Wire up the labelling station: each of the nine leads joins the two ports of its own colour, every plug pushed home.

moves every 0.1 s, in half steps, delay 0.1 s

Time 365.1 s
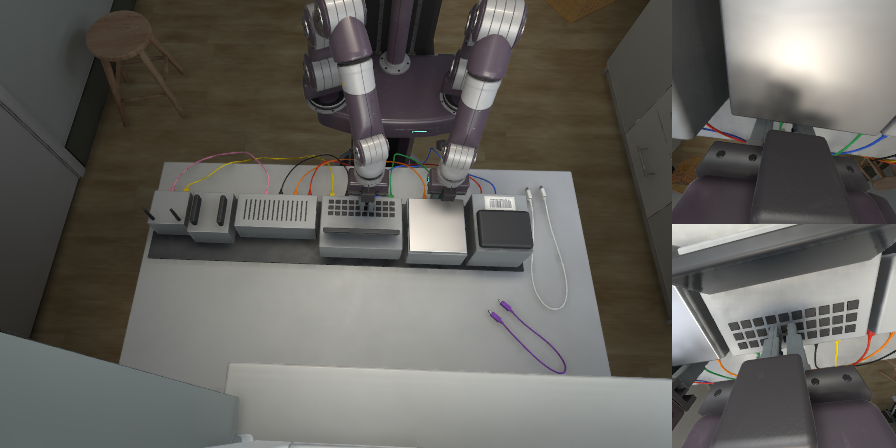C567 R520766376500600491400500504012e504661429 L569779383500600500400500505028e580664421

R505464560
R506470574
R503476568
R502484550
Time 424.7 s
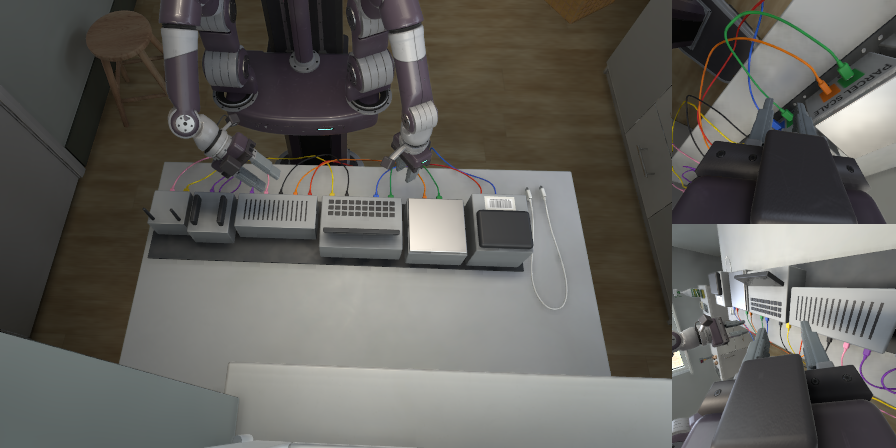C567 R463739377570567474429567480047e427658446 L549764395499600497560498420030e530657442

L546502500502462498500
L546502500502462498500
L546502502500464500500
L548502502500462500500
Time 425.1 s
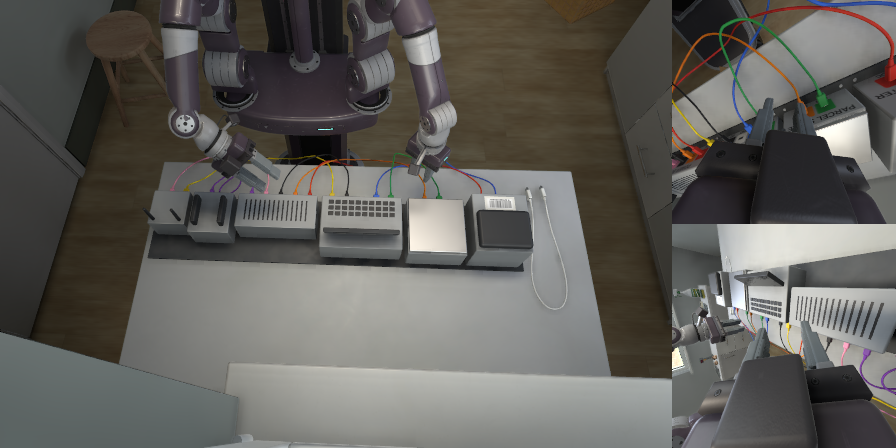C567 R463739377570567474429567480047e427658446 L559764395499600498580499440030e534659439

L546502502502462500500
L546502502502464498500
L546502502502462498500
L546500502502462500500
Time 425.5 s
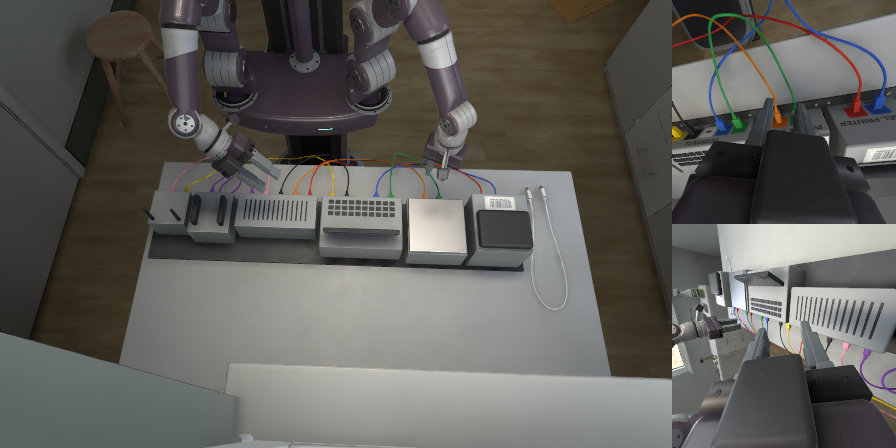C567 R463739377570567474429567480047e427658446 L569765396500600499594500465030e539660436

L546502502500462500500
L546502502500462498500
L546502502502462498500
L544502502502464498500
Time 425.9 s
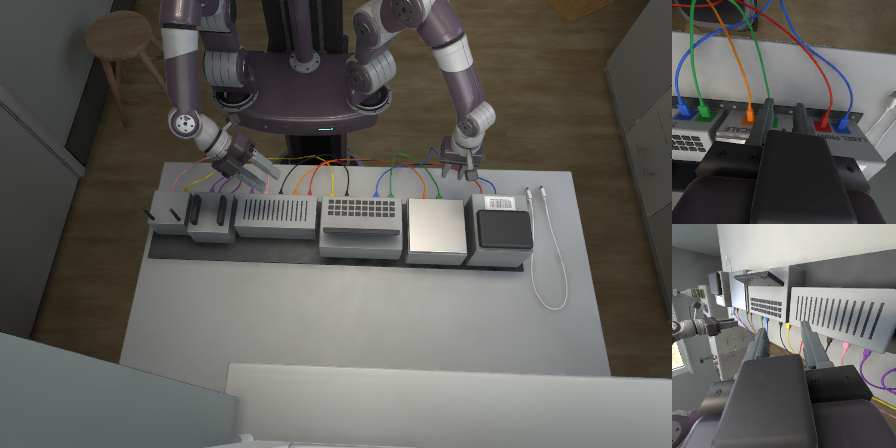C567 R463739377570567474429567480047e427658446 L579766396499600500600501493030e545662434

L538500502500470498500
L530500501500476500500
L514500501500486500500
L504498502
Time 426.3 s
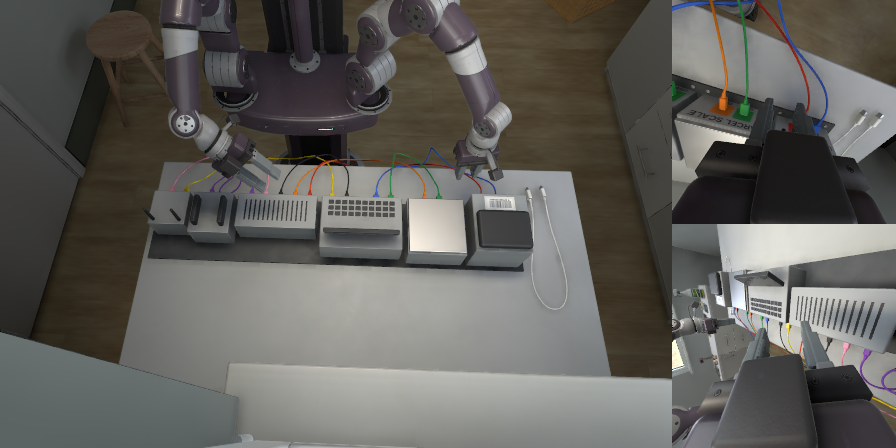C567 R463739377570567474429567480047e427658446 L587767396499600500599501515030e549664433

hold
hold
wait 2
L496498500
L494498500
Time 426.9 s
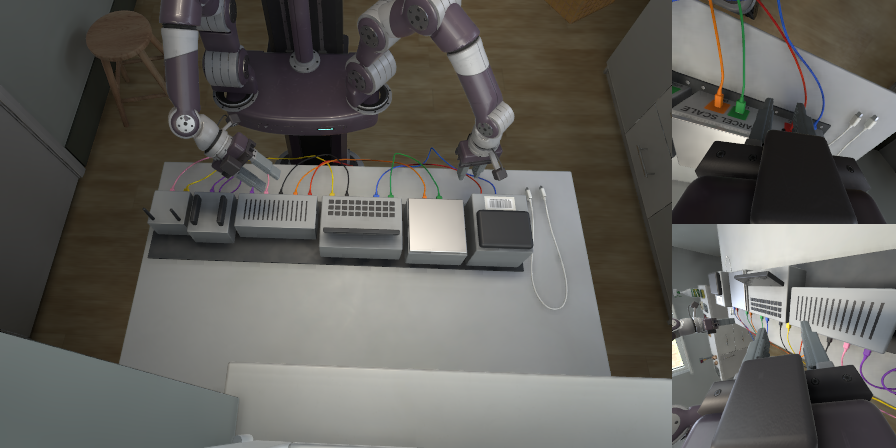C567 R463739377570567474429567480047e427658446 L587766396500600500599500515030e549664433

hold
hold
hold
B500504500
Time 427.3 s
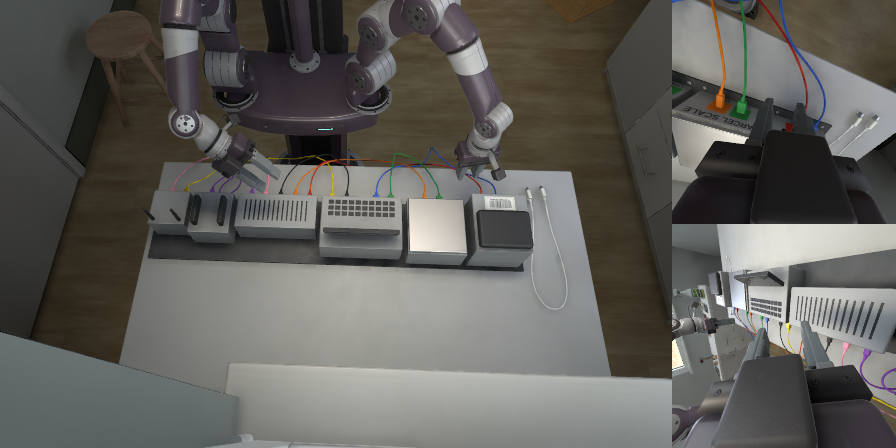C567 R463739377570567474429567480047e427658446 L587766396500600500599500515030e549664433

B500514500
B500529500
B500543500
B500553500
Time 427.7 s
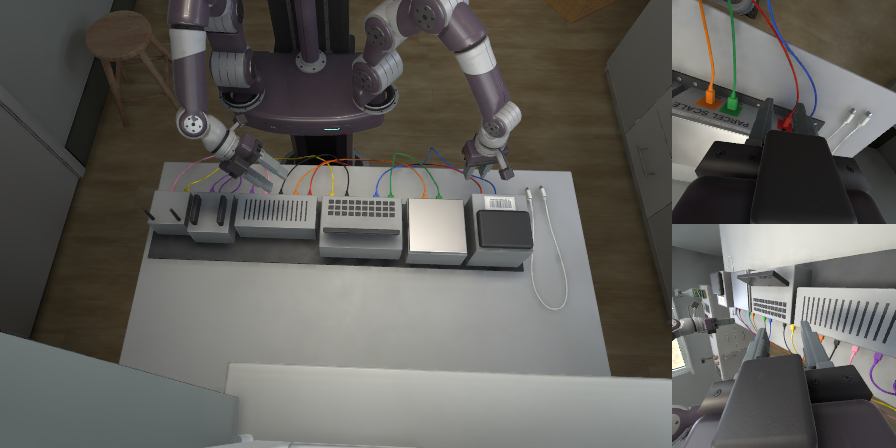C567 R470739376570566474429568480047e433658445 L594766395500600500599500515030e555664433

B500559500
L500500502 B500559500
B500553500
B500544500
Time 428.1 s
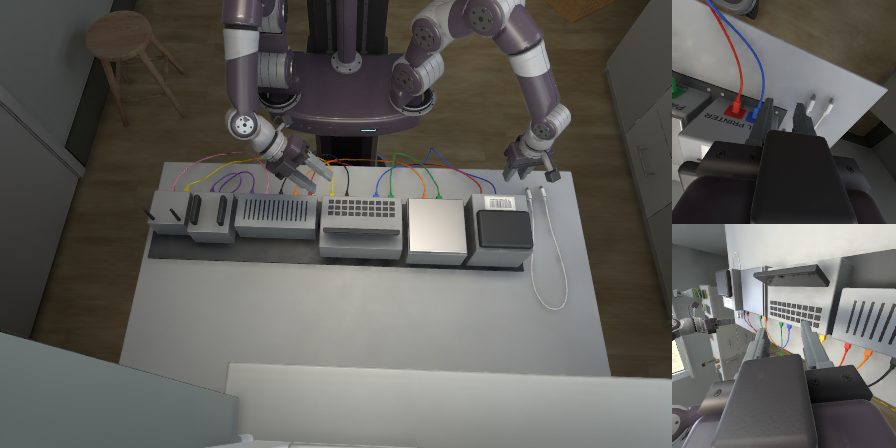C567 R499739375570567474429567480047e463658444 L623767394499600500599501515030e584664431

B500531500
B500517500
hold
hold
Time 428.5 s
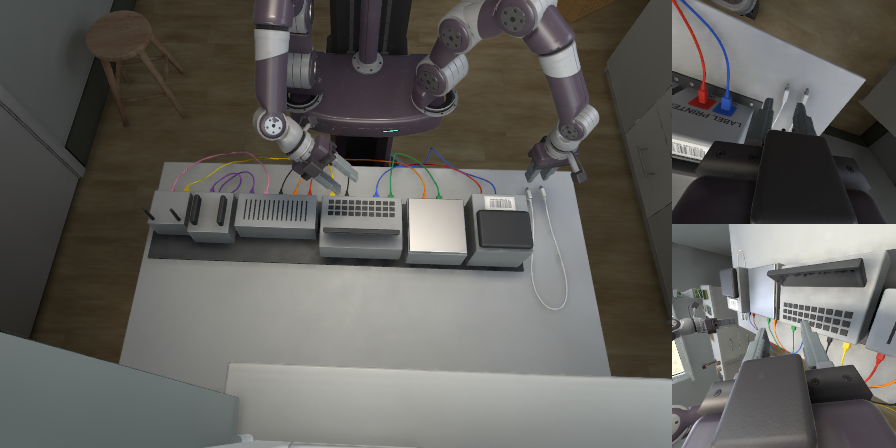C567 R508739375570567474429567480047e472658444 L632767394499600500599501515030e593663431

hold
hold
hold
hold
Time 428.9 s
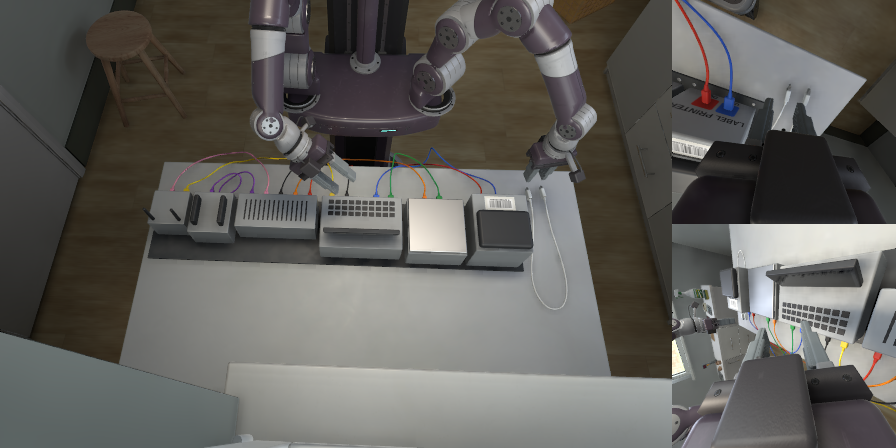C567 R507739375570567475429567480047e471658444 L631767394500600500599500515030e593664431

hold
L498500502500500500493
L500518502500502500500
L504538504
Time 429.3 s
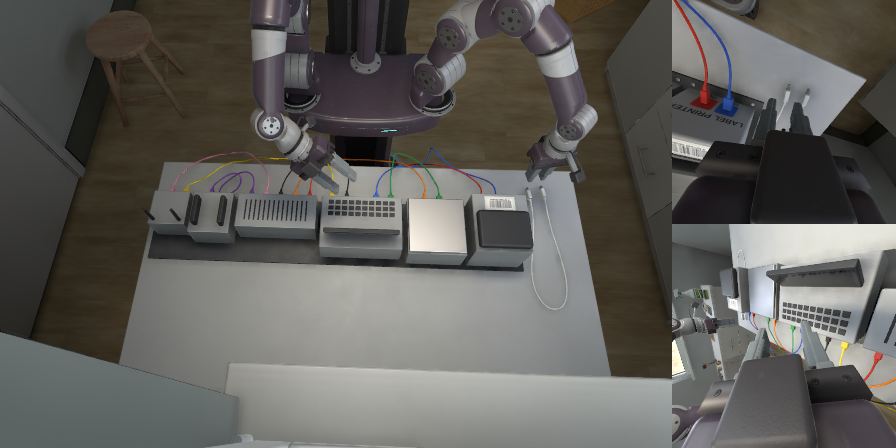C567 R507739375570567474429567480047e472658444 L631767394500600500599500515023e593664431

L508554506500504498500
L508560506500506498500
L504554506
L502542504
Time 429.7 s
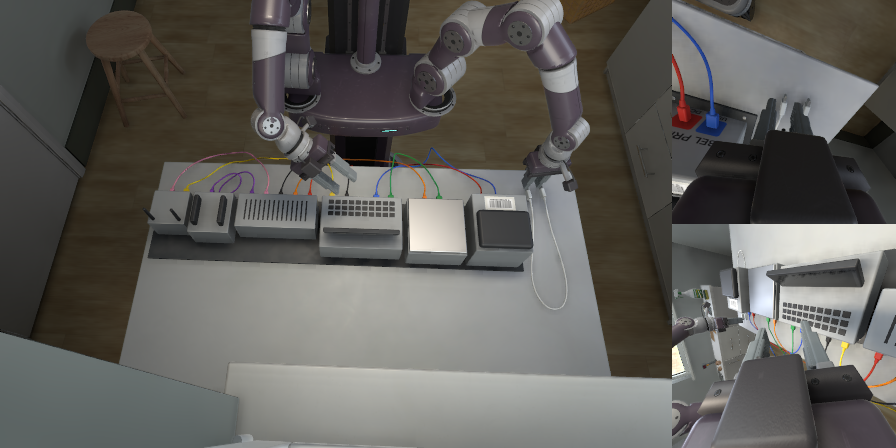C567 R507739375570567474429567480047e472658444 L633779395500600501599500512023e598669427

L500534502
L500528502
L498516502
hold
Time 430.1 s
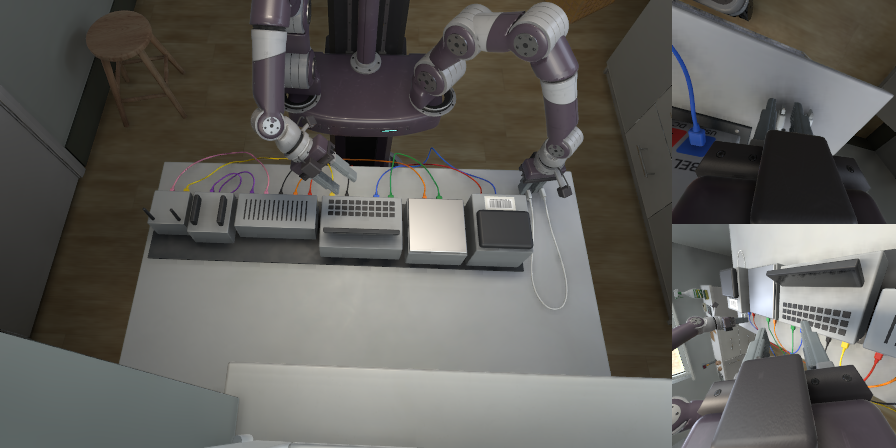C567 R507739375570567474429567480047e472658444 L633787395500600500599500511023e602673424

hold
L500496500
L500498500500502500477
hold
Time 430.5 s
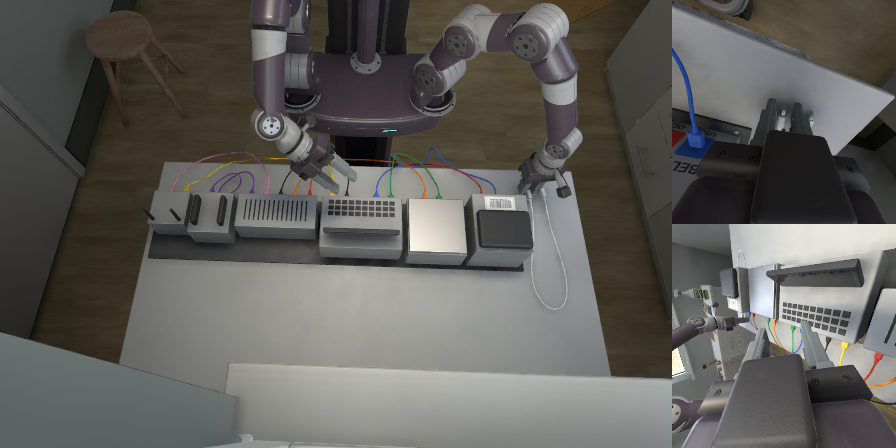C567 R507739375570567474429567480047e472658444 L633787395500600500599500511022e603673424

hold
hold
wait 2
L496478502
L490458502498504500500
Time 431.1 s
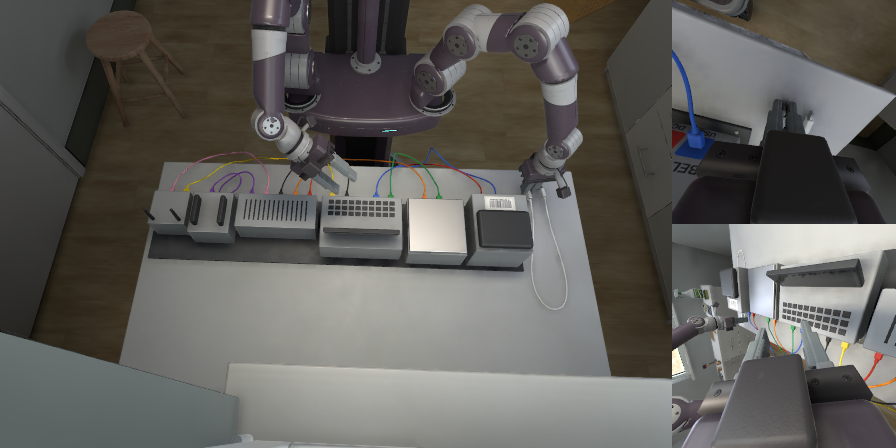C567 R507739375570567475429567480047e472658444 L633787395500600500599500511008e603673423

L478456501498518504500
L468464500498530508500
L464468500496536508500
L462470500494536508500
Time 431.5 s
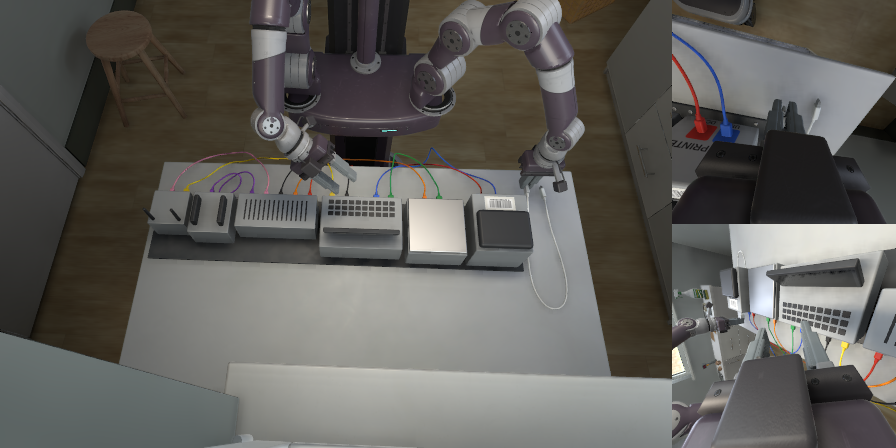C567 R507739375570567475429567480047e472658444 L627777395496600499600504492008e596667428

L460470500494536508500
L460470500494538508500
L460472500494538508500
L460472498494536508500
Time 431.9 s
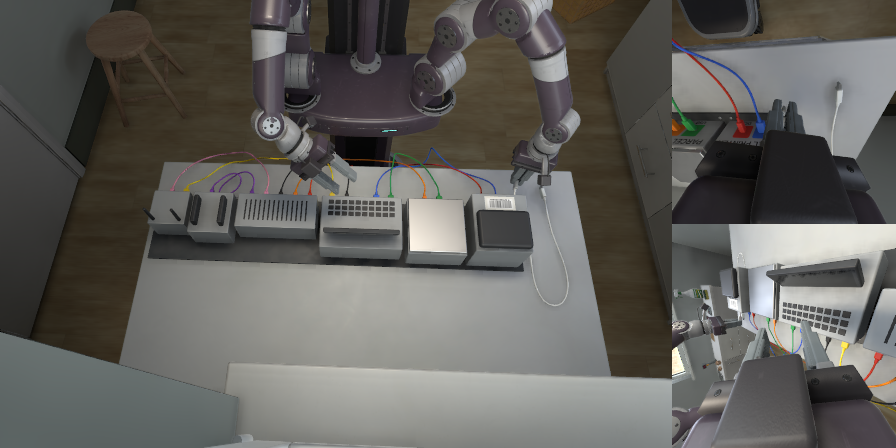C567 R507739375570567475429567480047e472658444 L619771395490599497593508464008e591664431

L460472498492536508500
L460474498490536508500
L458476496490536508500
L456478494492536508500
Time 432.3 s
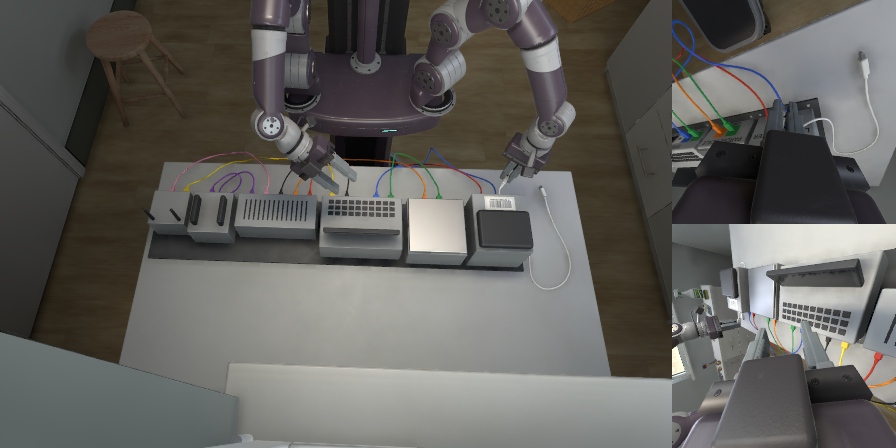C567 R507739375570567475429567480047e472658444 L610766394483598495579510440008e586661435

L456480492490536508500
L456482492488536509500
L456486492488536507500
L456488492488534507500
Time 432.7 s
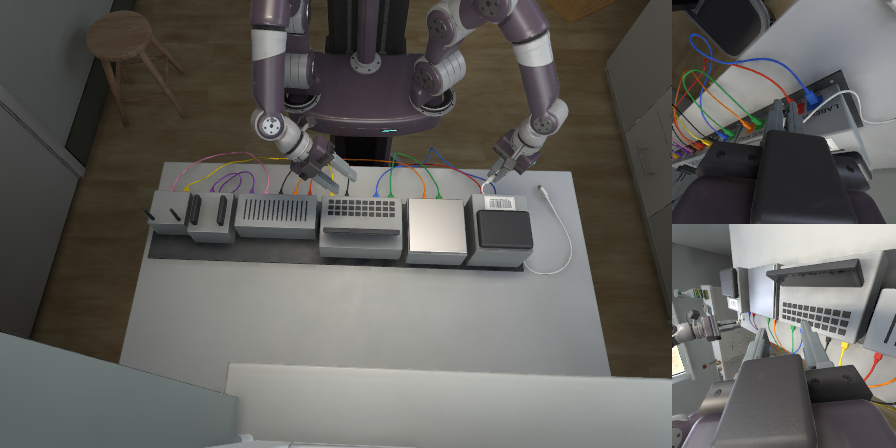C567 R507739375570567475429567480047e472658444 L602763392477597493562509422008e583660436

L453488490488534507500
L453488488488536507500
L453488488486536507500e492494500
L453490490486534507500e492494502
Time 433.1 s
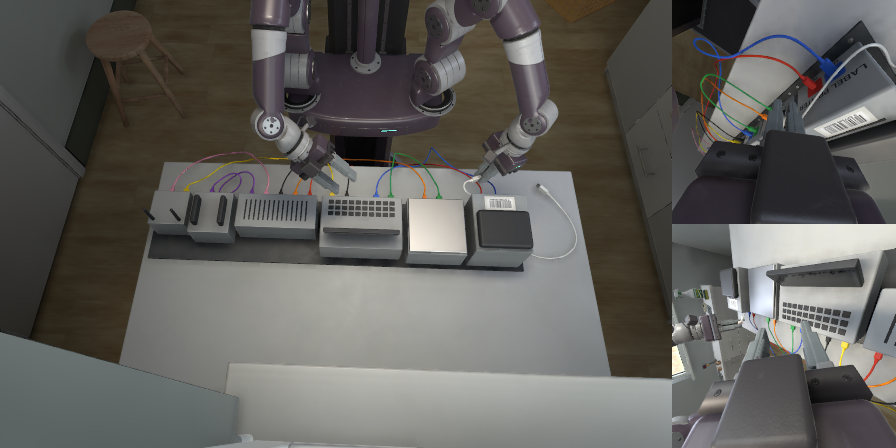C567 R507739375570567474429567480047e472657444 L591760390470595492536503407008e580659438

L455490490484534507500e490496502
L455488490484534507500e490498504
L455488490484534505500
L455490490484534505500
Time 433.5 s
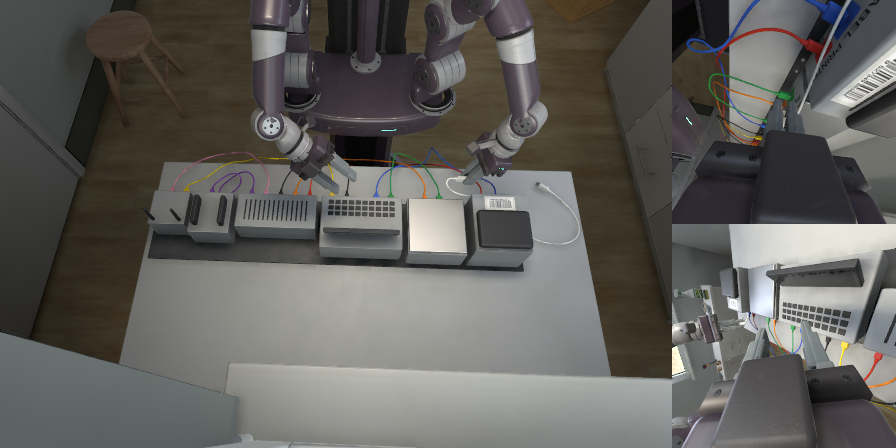C567 R507739375570567475429567480047e472657443 L581758387464593490511493401008e577658438

L453490488482534507500
L453488488482532507500
L455488490482532505500
L455488490482532505500
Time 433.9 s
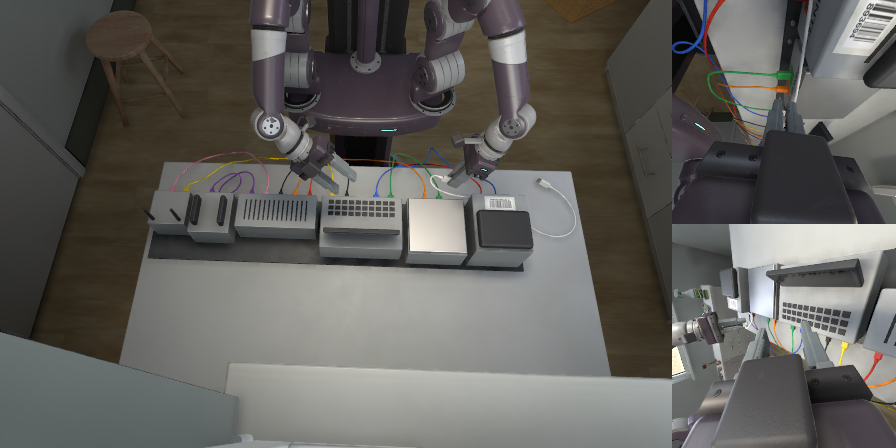C567 R507739375570567474429567480047e472657443 L571756385458590488487481403008e575658439

L455488488480532505500
L455488488480532505500
L455488490480532505500
L455488490480532505500
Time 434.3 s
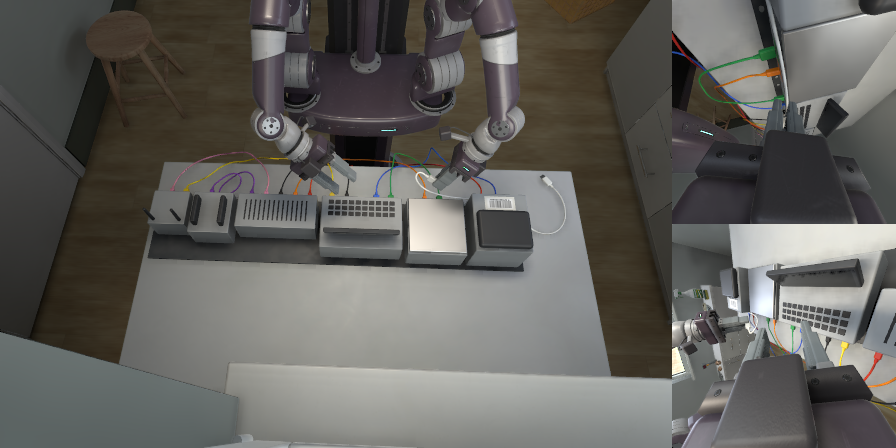C567 R507739375570567474429567480047e472657443 L561754382452587486465467413008e573658439

L455488490478532503500
L455488490478530503500
L455488490478530505500
L455488488478530505500
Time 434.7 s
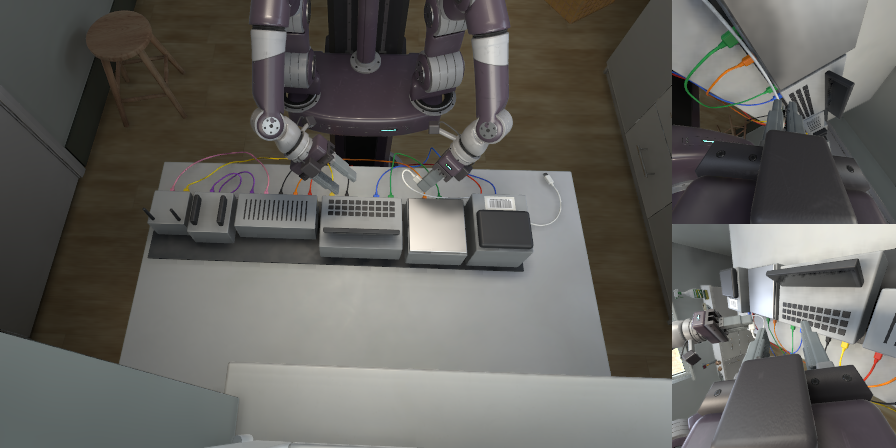C567 R507739375570567474429567480047e472657443 L552752380447583485447453429008e571658440

L455488488476530503500
L455488490476530503500
L455488490476530503500
L455488490476528503500
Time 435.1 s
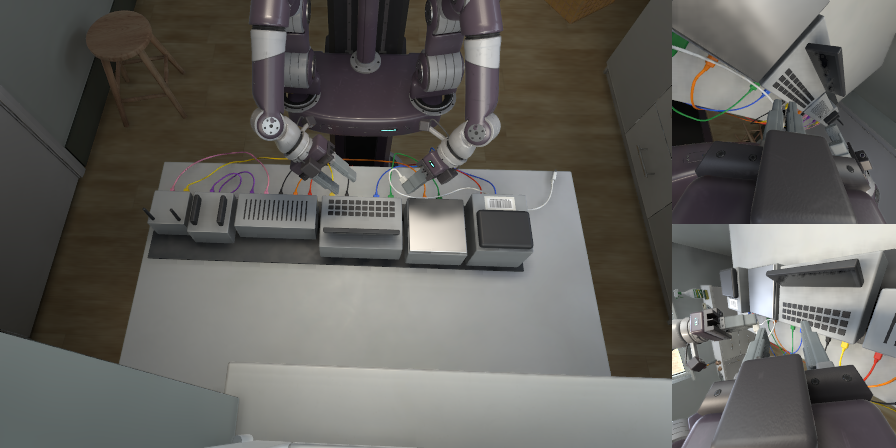C567 R507739375570567474429567480047e472657443 L542750377441579484434442452008e570659439

L457488490474528503500
L457488490474528503500
L457488488474526503500
R500498504 L455488488474526503500
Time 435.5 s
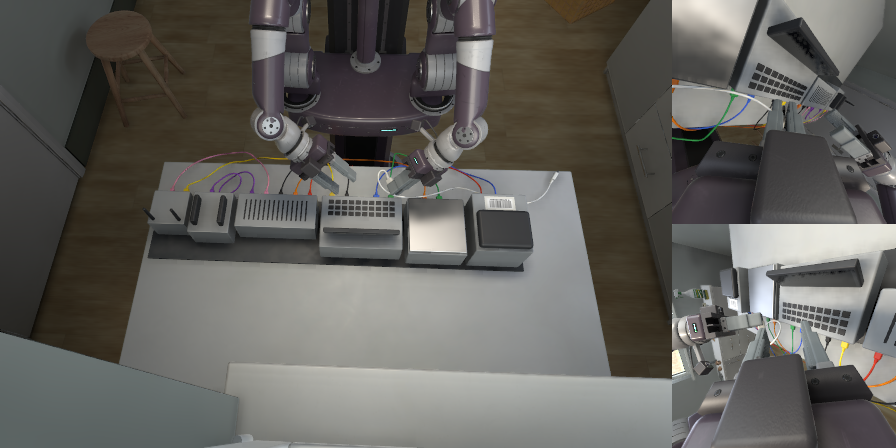C567 R507739375570567474429567480047e472657443 L532747374436575482428434479008e568660438

R501494514 L455488490472526501500
R503492524 L457488490472526501500
R511498529 L457488490472526501500
R521506529 L457488490472526503500
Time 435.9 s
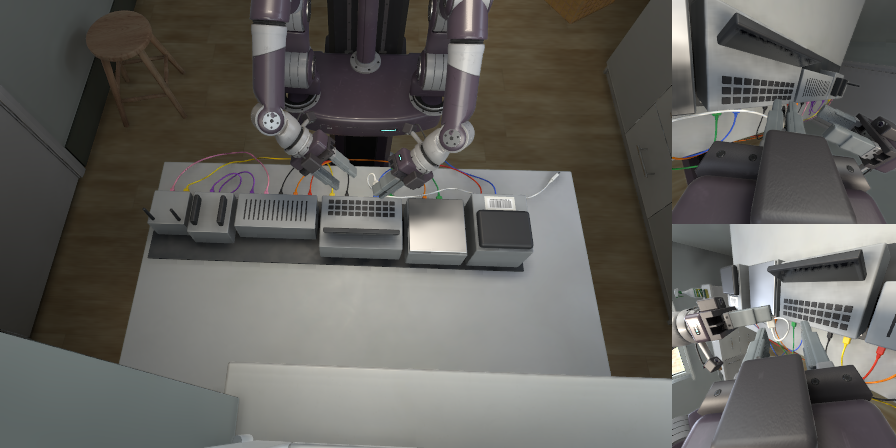C567 R508738379570567474429567480047e472656448 L522745372432570481427432507008e566662437

R523512517 L464490492476522503500
R520514503 L472492493480516501500
L484494495488508501500
R504502500
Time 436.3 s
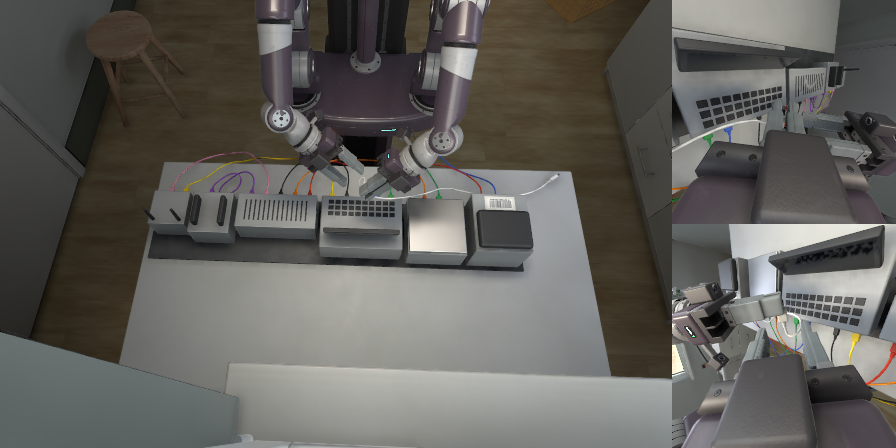C567 R512741380570567475429567480047e473657448 L516744370428567480430433526008e565663436

L500498502
Re502486492 Le497478482
hold
hold
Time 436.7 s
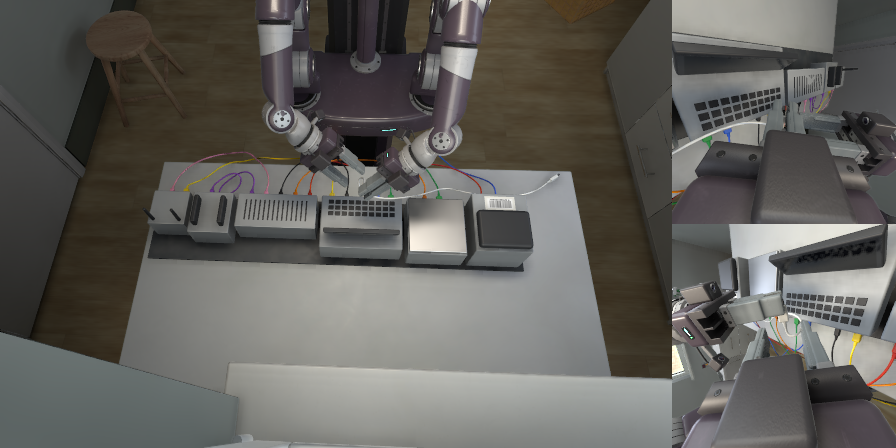C567 R512741381570567474429567480047e473656447 L516744370428567479430433526008e565660434

hold
hold
hold
hold
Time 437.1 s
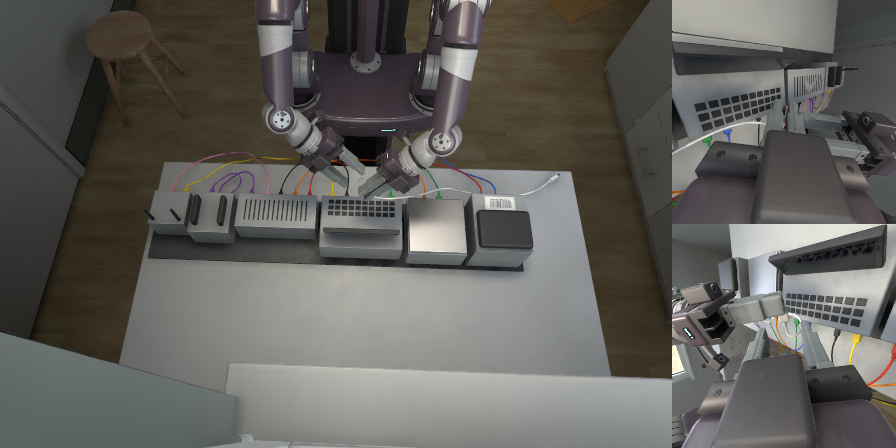C567 R512741381570567474429567480047e473656447 L516744370428567480430433526008e565660434

L502498502
hold
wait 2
R512508497498498500485
R522520495496498502500e505502478
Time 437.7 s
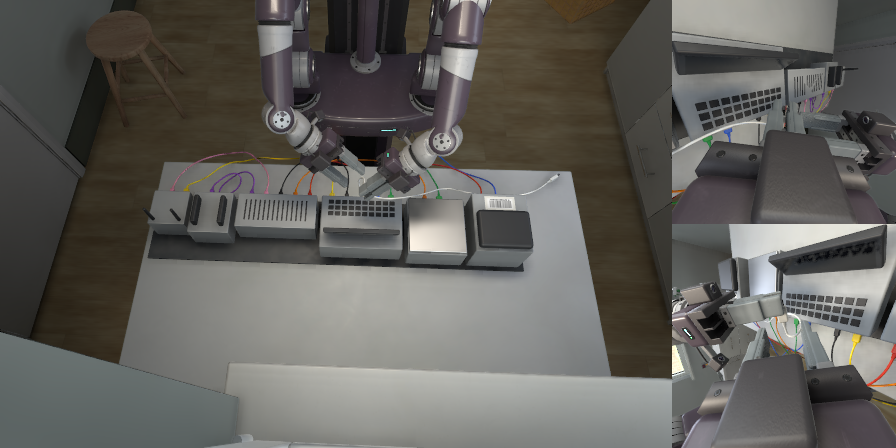C567 R512741380570567474429567479047e473657446 L516744370428567480430433526008e565660434

R524522493496498502500e507500472 Le500498498
R522518493e507502474
R518514491e505504476 Le500502500
R514510491
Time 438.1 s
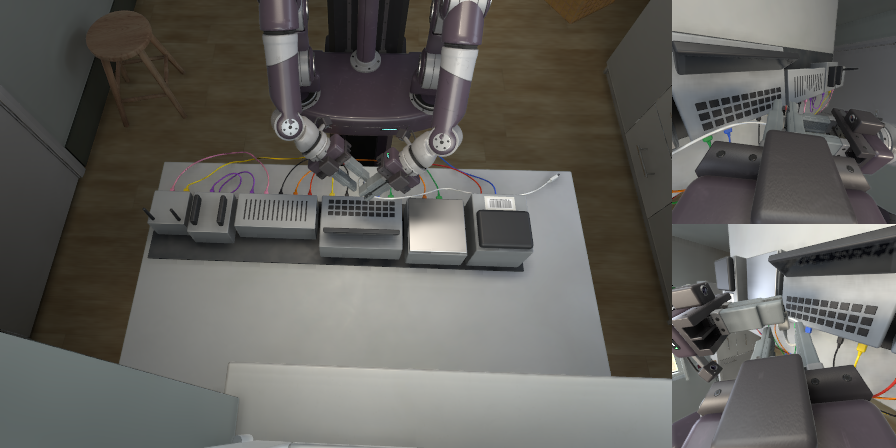C567 R517746379570567474428566477032e474657441 L516744370428567480430433526008e565660434

R508506496
hold
R500498502
R500498502500500500469
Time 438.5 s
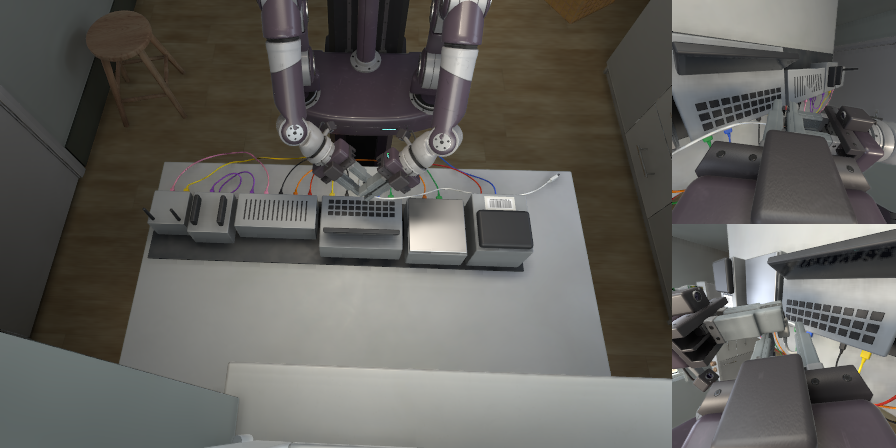C567 R519747377570567474428566477032e475657439 L516744370428567480430433526008e565660434

hold
hold
hold
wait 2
L500498502500500500514
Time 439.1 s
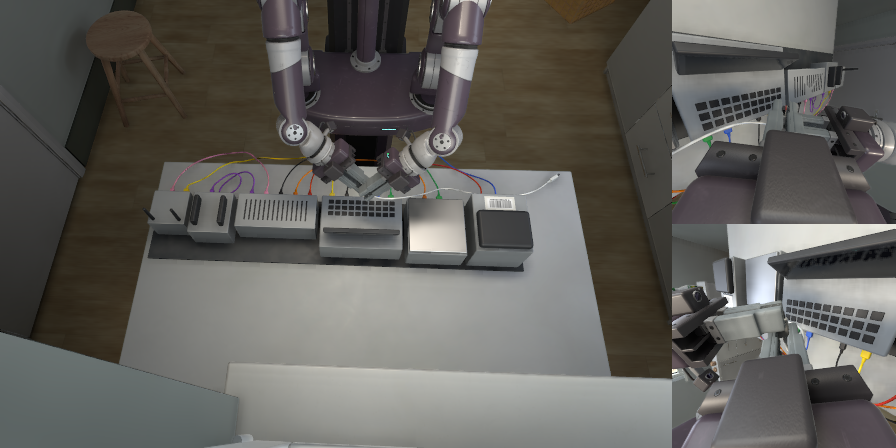C567 R519747377570567474428566477015e475657439 L516744370428567480430433526008e565660434

hold
hold
hold
L508490502
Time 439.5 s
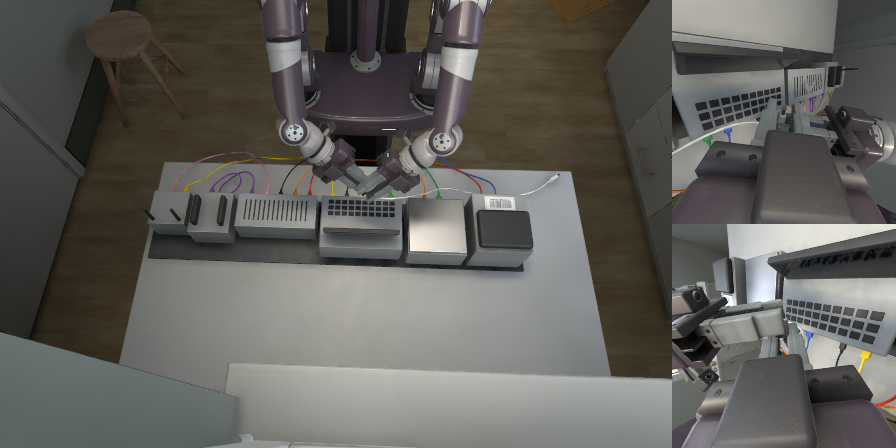C567 R519747377570567474428566477015e475657439 L516744370428567480430433526022e565660434

L524476505
L542460508500494502500
L561448511498484506500
L577456518500474508500
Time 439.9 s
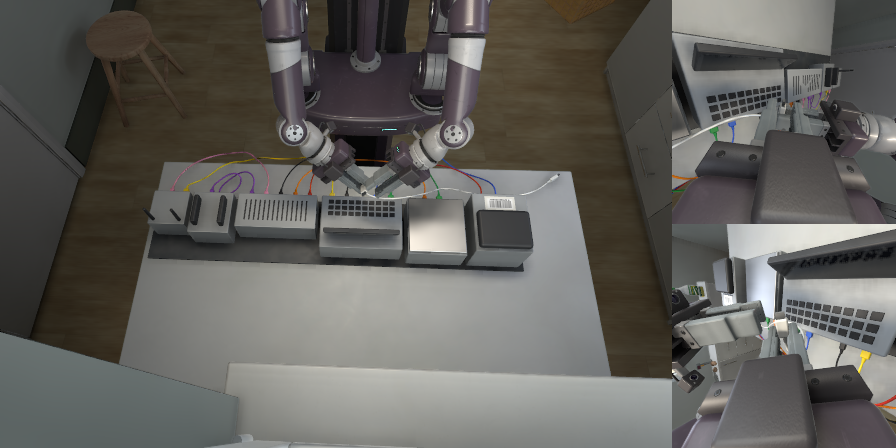C567 R519747377570567474428566477015e475657439 L523738371428566477430432523022e567658438

L591478522502466508500
L597498523506464504500
L595508524510464502500
L591512524514464497500
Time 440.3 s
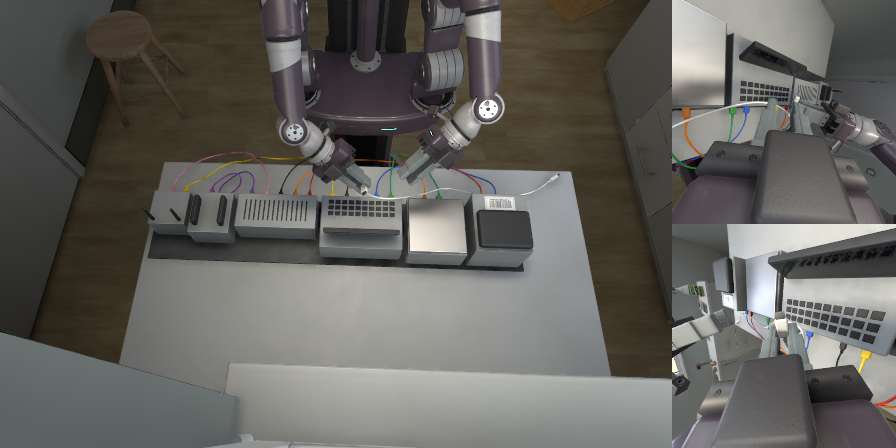C567 R519747378570567474428566477015e475657439 L545734376434563460431428501022e568655452

L587516522518464495500
L583514522518464495500
L579514522518464493500
L575514520520466493500
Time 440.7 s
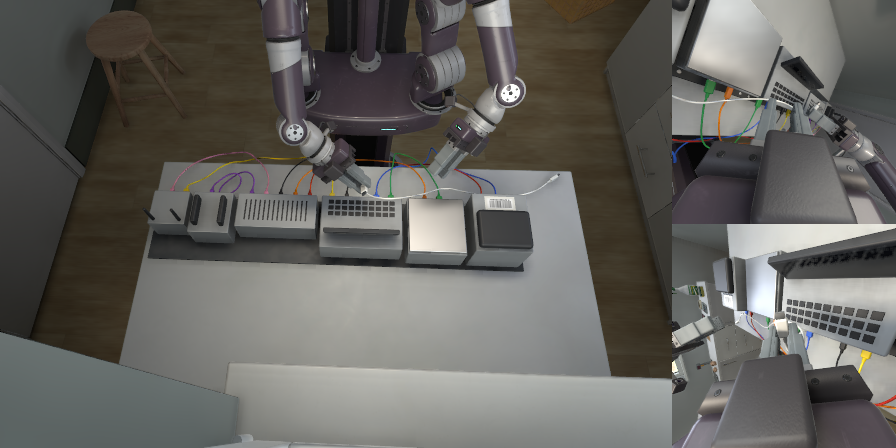C567 R519747378570567474428566477015e475657439 L563737381447570452432432475022e567654456

L571514519524468493500
L567514519526468495500
L563514517526470495500
L561516517526470495500
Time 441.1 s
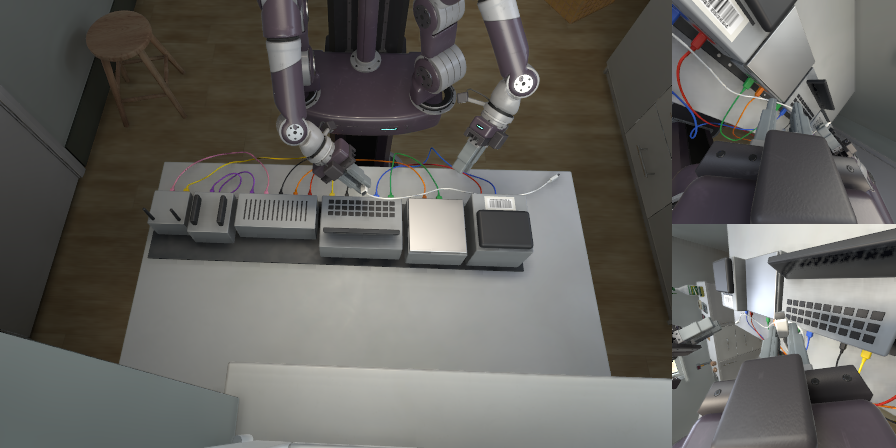C567 R519747378570567474428566477015e475657439 L578740385461580455438441448022e567653456

L561516517526470497500
L561516519526470497500
L561516519526470497500
L561516519524468497500
